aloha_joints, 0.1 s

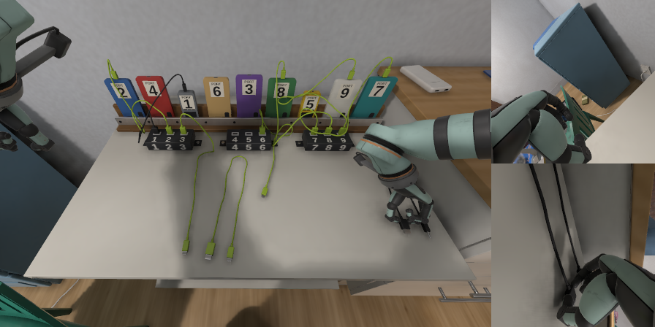R joints 119 68 -126 105 -116 120 -86, 418 -353 1, -54 7 -84, -12 -99 0, 7, tips 14 24 90, 15 51 92, 6 37 62. L joints 156 84 -122 122 -133 140 -90, 445 324 213, 0 -1 -100, 0 -100 1, 15, tips 14 -20 90, 14 -59 92, 5 -37 62. Torso joints 119. Base. Head 0 33. Camera 239 0 434, 63 0 -77, 0 -100 0
[2.715, 1.461, -2.131, 2.133, -2.326, 2.437, -1.575, 0.18, 0.014, -0.020, 0.090, 0.014, -0.059, 0.092, 0.005, -0.037, 0.062, 2.077, 1.195, -2.205, 1.841, -2.029, 2.091, -1.499, 0.08, 0.014, 0.024, 0.090, 0.015, 0.051, 0.092, 0.006, 0.037, 0.062, 0.119, 0.000, 0.000, 0.000, -0.001, 0.575]

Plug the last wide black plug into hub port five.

[2.715, 1.460, -2.131, 2.133, -2.325, 2.438, -1.575, 0.18, 0.015, -0.021, 0.090, 0.015, -0.059, 0.091, 0.005, -0.037, 0.062, 2.075, 1.194, -2.204, 1.840, -2.028, 2.089, -1.499, 0.00, 0.015, 0.034, 0.086, 0.017, 0.042, 0.087, 0.006, 0.037, 0.059, 0.119, 0.000, 0.000, 0.000, -0.001, 0.575]
